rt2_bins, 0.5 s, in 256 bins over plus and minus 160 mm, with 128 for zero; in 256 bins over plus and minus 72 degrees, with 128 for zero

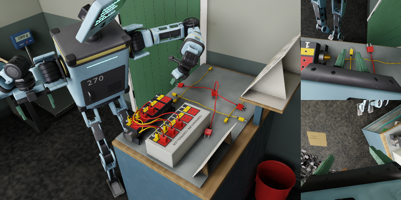R 321 -367 310, 0 0 -100, 0 100 0, 110. L 286 343 130, -53 -12 -84, -21 98 0, 30. Base. Camera 1303 -342 936, -71 36 -60, 52 85 -11

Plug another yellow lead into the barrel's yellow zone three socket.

0 128 128 128 128 128 128 0 115 135 83 126 138 140 186 128 128 128
